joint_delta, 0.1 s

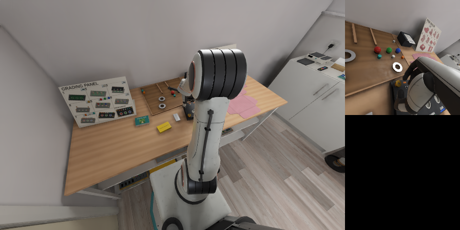R joints 21 14 122 -62 22 72, 572 -240 61, -1 1 -100, 67 -75 -1, 20, tips 24 38 155, 24 96 156, 9 62 105, -14 57 94, -30 55 85. Torso joints 471. Base. Camera 11 126 732, 58 -25 -78, -40 -92 0

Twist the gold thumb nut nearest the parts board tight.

R501510496477490525501t500500500i500500500m500500500r500500499l500500500 B500500500
